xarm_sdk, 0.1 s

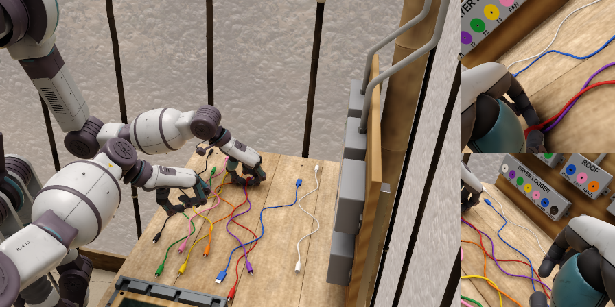R 484 -100 118, 25 5 -97, 95 20 26, 11, tips 24 36 133, 26 81 135, 8 55 93. L 637 184 1, 8 9 -99, -99 15 -6, 0, tips 24 -47 133, 27 -74 134, 9 -55 79. Base. Camera 602 -1046 872, -1 85 -52, 100 2 0
right.set_servo_cartesian([484.4, -100.3, 118.4, 165.0, -0.1, 101.7])
right.set_gripper_position(82)
right.move_thumb(24.2, 35.7, 133.4)
right.move_index(25.8, 80.6, 135.5)
right.move_middle(8.4, 54.6, 93.0)
left.set_servo_cartesian([637.2, 183.8, 1.1, -176.3, 6.0, -98.5])
left.set_gripper_position(0)
left.move_thumb(24.3, -46.9, 132.7)
left.move_index(26.9, -73.7, 133.9)
left.move_middle(8.6, -55.3, 79.1)
base.move(0.0, 0.0, 0.0)

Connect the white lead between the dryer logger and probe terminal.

right.set_servo_cartesian([484.5, -100.3, 118.2, 165.0, -0.1, 101.7])
right.set_gripper_position(81)
right.move_thumb(24.1, 35.7, 133.4)
right.move_index(26.4, 80.7, 135.2)
left.set_servo_cartesian([637.2, 183.9, 0.6, -176.4, 6.0, -98.5])
left.move_thumb(25.3, -53.9, 128.7)
left.move_index(27.9, -66.7, 130.9)
left.move_middle(8.6, -55.3, 81.1)
base.move(0.1, 0.0, 0.0)
